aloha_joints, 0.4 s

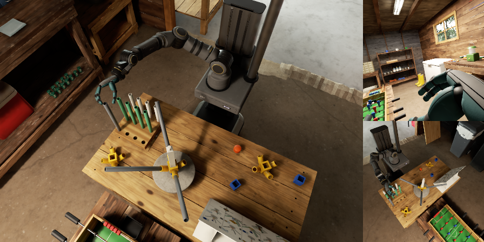R joints 87 66 97 74 125 -27 -133, 606 -293 1129, 72 50 -48, 65 -73 22, 37, tips 9 15 104, 18 64 105, 3 64 106. Torso joints 476. Base. Camera 927 273 1918, -42 -27 -87, -49 87 -3
[1.515, 1.159, 1.687, 1.290, 2.189, -0.479, -2.321, 0.46, 0.009, 0.015, 0.104, 0.018, 0.064, 0.105, 0.003, 0.064, 0.106, 0.476, 0.000, 0.000, 0.000]

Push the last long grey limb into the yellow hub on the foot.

[1.408, 1.425, 1.863, 0.881, 2.273, -0.764, -2.759, 0.46, 0.009, 0.014, 0.104, 0.018, 0.064, 0.105, 0.003, 0.064, 0.106, 0.476, 0.000, 0.000, 0.000]
